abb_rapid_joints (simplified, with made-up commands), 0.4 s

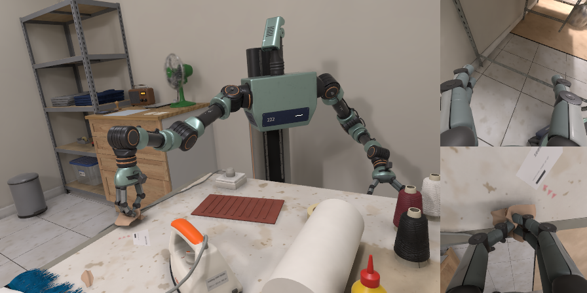R joints 51 52 48 30 -103 13, 507 -688 758, 6 -7 -100, 68 -72 9, 0, tips 0 -8 146, 12 5 147, -12 5 147. L joints -31 39 115 57 -23 68, 447 285 585, 76 -38 -53, -40 -91 8, 126, tips 0 75 145, 12 -74 147, -12 -74 147. Torso joints 467. Camera 1382 -541 1162, -95 16 -26, 20 97 -10
T_ROB_R: MoveAbsJ [50.9,51.6,48.1,30.1,-103.5,12.7], v10, fine, tool0;
T_ROB_R: g_MoveTo 0.0;
T_ROB_R: Set_thumb [0.0,-7.5,146.0];
T_ROB_R: Set_index [11.5,4.8,146.8];
T_ROB_R: Set_middle [-11.5,5.2,146.9];
T_ROB_L: MoveAbsJ [-30.7,39.5,114.8,57.2,-23.5,68.3], v10, fine, tool0;
T_ROB_L: g_MoveTo 126.1;
T_ROB_L: Set_thumb [0.0,75.2,145.4];
T_ROB_L: Set_index [11.5,-74.1,146.5];
T_ROB_L: Set_middle [-11.5,-74.1,146.5];
Set_torso [466.9];

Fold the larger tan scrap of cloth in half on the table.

T_ROB_R: MoveAbsJ [42.8,55.8,61.6,35.4,-95.2,18.7], v150, fine, tool0;
T_ROB_R: g_MoveTo 0.4;
T_ROB_R: Set_thumb [0.0,-0.5,143.2];
T_ROB_R: Set_index [11.5,-0.9,144.4];
T_ROB_R: Set_middle [-11.5,-0.8,144.4];
T_ROB_L: MoveAbsJ [-30.6,39.4,114.7,57.2,-23.5,68.2], v10, fine, tool0;
